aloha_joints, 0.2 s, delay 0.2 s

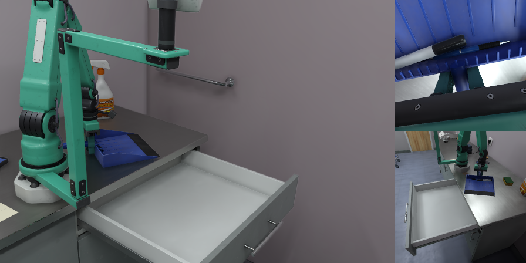R joints -26 13 145 22 46, 233 113 162, 0 0 -100, -34 -94 0, 22. Camera -476 -976 758, 71 59 -38, 65 -76 5
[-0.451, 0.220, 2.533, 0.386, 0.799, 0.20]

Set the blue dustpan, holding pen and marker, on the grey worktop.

[-0.451, 0.219, 2.534, 0.386, 0.799, 0.42]
